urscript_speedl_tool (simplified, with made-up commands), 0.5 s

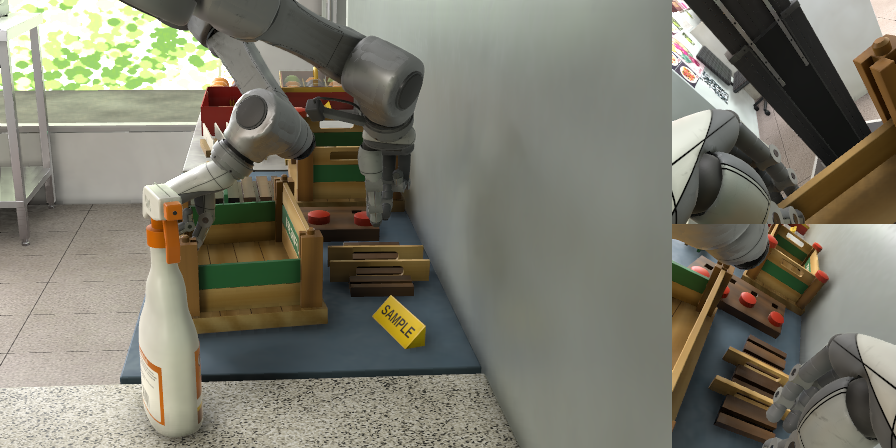R 61 389 1172, 0 100 0, 16 0 99, 13, tips 16 36 134, 25 65 135, 6 65 135, -11 44 71. L -221 474 1235, -7 100 -2, 99 8 14, 2, tips 17 -40 134, 26 -59 135, 7 -58 135, -11 -46 60. Base. Camera 1336, 0 33 94, 100 -1 0

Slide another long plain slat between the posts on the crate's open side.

right: speedl(in_tool([0.001, 0.011, -0.004, -0.01, 0.00, -0.01]), a=5)
right: rq_move(224)
right: set_thumb([0.000, 0.000, 0.000])
right: set_index([0.000, 0.000, 0.000])
right: set_middle([0.000, 0.000, 0.000])
right: set_ring([0.000, 0.000, 0.000])
left: speedl(in_tool([0.000, 0.001, 0.017, 0.00, 0.00, 0.00]), a=5)
left: rq_move(245)
left: set_thumb([0.010, 0.038, 0.014])
left: set_index([0.006, -0.021, 0.008])
left: set_middle([0.002, -0.018, 0.008])
left: set_ring([0.000, 0.000, 0.000])
set_base([0.000, 0.000, 0.000])
